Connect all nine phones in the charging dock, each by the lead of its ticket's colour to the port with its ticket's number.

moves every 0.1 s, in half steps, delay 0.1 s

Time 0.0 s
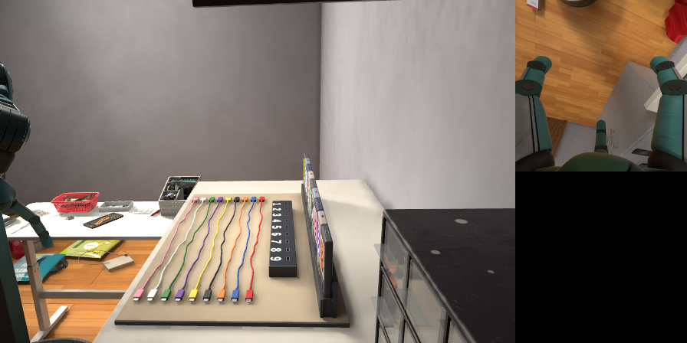C516 R381581408500600500597500476148t500416653i573542653m427542653e361509456

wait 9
Rt500501500i499499500m501499500
Rt500505500i493496501m507496501
Rt500524506i478487506m522487506
Rt500533507i478487505m522487505
Rt500533505i478487503m522487503
Rt500537498i478487500m522487500
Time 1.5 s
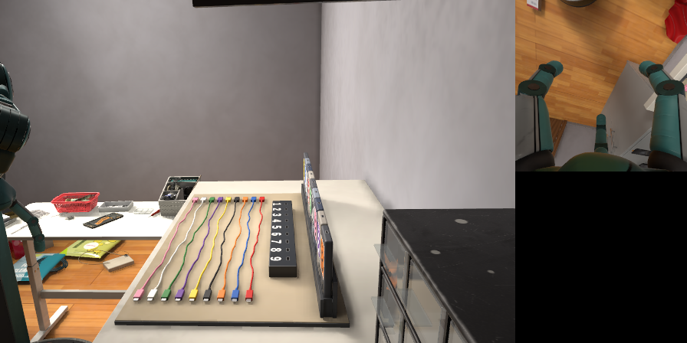C516 R381581408500600500597500476112t500437658i556532657m444532657e361509456

Rt500539491i478487498m522487498
Rt500539486i478487497m522487497
Rt500535480i480489496m520489496
Rt500531475i485492496m515492496
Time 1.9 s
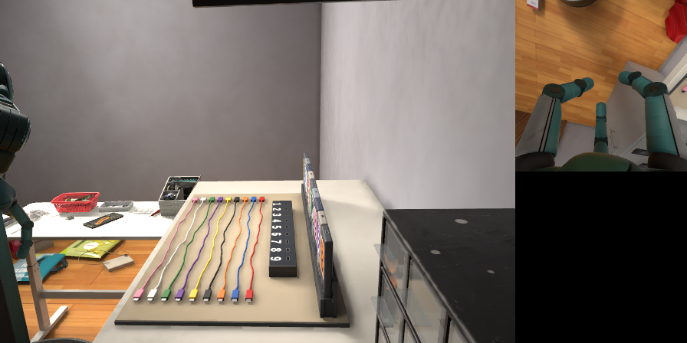C516 R381581408500600500597500476040t500485651i530517656m470517656e361509456

Rt500526476
Rt500520480
Rt500516482
R503496497498500498500t500509484
